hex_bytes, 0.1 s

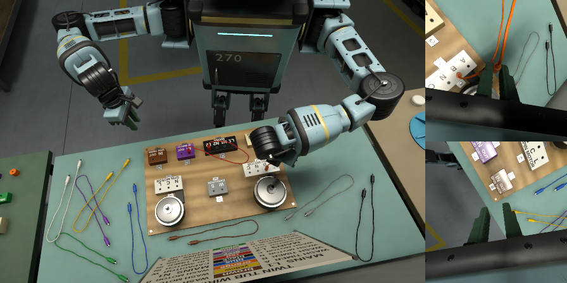R -292 678 445, 15 99 -2, -11 0 -99, 23. L 216 753 344, 50 84 19, 71 -28 -65, 12. Base. Camera 916, -4 88 48, 100 5 0

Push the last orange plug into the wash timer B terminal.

800800800800800800CB68276AF83B8728A48EAFFF800800800
